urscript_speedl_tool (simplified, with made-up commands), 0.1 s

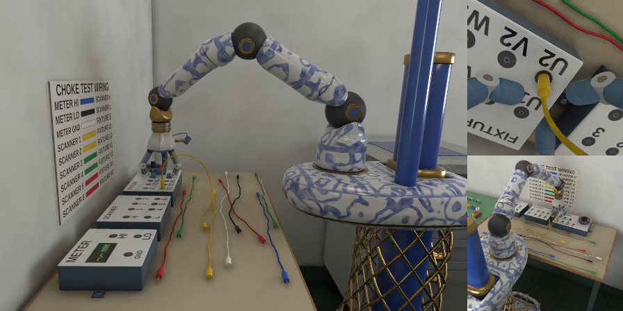R -221 316 1101, 0 100 1, 4 1 -100, 39, tips 0 -28 133, 24 14 133, -24 14 133. Base. Camera 1210, 1 21 98, 100 -3 0

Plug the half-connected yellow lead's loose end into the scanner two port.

speedl(in_tool([0.020, -0.001, -0.225, 0.00, 0.00, 0.00]), a=5)
rq_move(187)
set_thumb([0.000, 0.000, 0.000])
set_index([0.000, 0.000, 0.000])
set_middle([0.000, 0.000, 0.000])
set_base([0.000, 0.000, 0.00])
